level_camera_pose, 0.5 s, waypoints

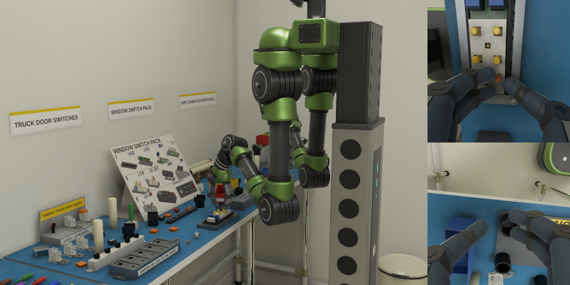R 348 450 2159, 0 100 -1, -28 -1 -96, 24, tips 0 -21 146, 12 20 147, -12 20 147. L 20 505 1689, 3 99 -11, -84 9 53, 8, tips 0 13 145, 12 -13 147, -12 -10 146. Base. Camera 545, 0 16 99, 100 1 0
R587613790500600499472499404024t500500500i500500500m500500500 L505626672503599489416509553008t500500500i500500500m500500500 B500500500

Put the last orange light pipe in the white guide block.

L504624673503599489416509553012t500502500i500498500m500496501
